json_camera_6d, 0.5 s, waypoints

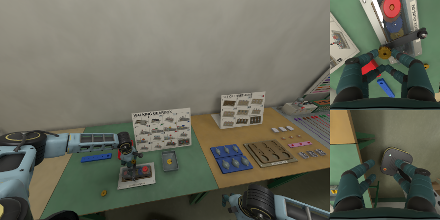R 291 446 480, 0 76 65, 13 65 -75, 41, tips 19 -29 131, 19 28 131, -19 28 131, -19 -29 131. L -212 314 681, -5 74 67, -27 63 -73, 22, tips 19 19 131, 19 -20 131, -19 -6 126, -19 6 127. Base. Camera 780, 0 -76 -66
{"right": {"position": [0.291, 0.446, 0.480], "rotation": [0.992, -0.082, 0.098, 0.128, 0.646, -0.752], "gripper": 0.041, "thumb": [0.019, -0.029, 0.131], "index": [0.019, 0.028, 0.131], "middle": [-0.019, 0.028, 0.131], "ring": [-0.019, -0.029, 0.131]}, "left": {"position": [-0.212, 0.314, 0.681], "rotation": [0.962, 0.215, -0.168, -0.268, 0.632, -0.727], "gripper": 0.022, "thumb": [0.019, 0.019, 0.131], "index": [0.019, -0.020, 0.131], "middle": [-0.019, -0.006, 0.126], "ring": [-0.019, 0.006, 0.127]}, "base": [0.000, 0.000, 0.000]}

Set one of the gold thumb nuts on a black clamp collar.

{"right": {"position": [0.291, 0.446, 0.480], "rotation": [0.992, -0.082, 0.098, 0.128, 0.646, -0.753], "gripper": 0.041, "thumb": [0.019, -0.029, 0.131], "index": [0.019, 0.029, 0.131], "middle": [-0.019, 0.029, 0.131], "ring": [-0.019, -0.029, 0.131]}, "left": {"position": [-0.208, 0.308, 0.687], "rotation": [0.703, 0.503, -0.502, -0.710, 0.461, -0.532], "gripper": 0.007, "thumb": [0.019, 0.005, 0.126], "index": [0.019, 0.005, 0.120], "middle": [-0.019, 0.001, 0.123], "ring": [-0.019, -0.001, 0.124]}, "base": [0.000, 0.000, 0.000]}
